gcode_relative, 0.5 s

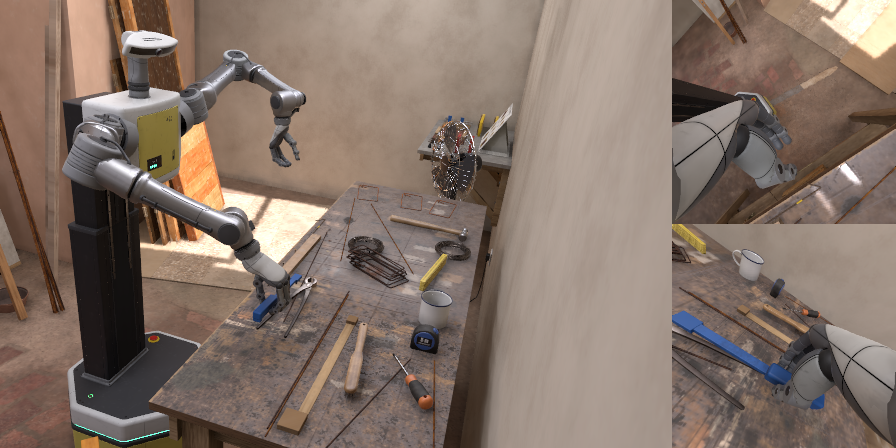R 700 -378 105, -5 6 -100, 100 0 -5, 19, tips 15 31 134, 25 66 135, 6 66 135, -11 66 131. L 405 460 203, 64 -2 -77, 77 -3 64, 32, tips 15 -27 134, 25 -74 136, 7 -75 135, -11 -75 131. Base. Camera 1161 -1475 865, -25 88 -41, 95 31 9

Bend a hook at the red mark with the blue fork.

T1 G91 G1 X-21.3 Y15.2 Z-0.9 A0.0 B0.0 C0.0 S3.9
T1 M100 (thumb) -1.0 -0.1 -0.9
T2 G91 G1 X0.1 Y-0.1 Z0.0
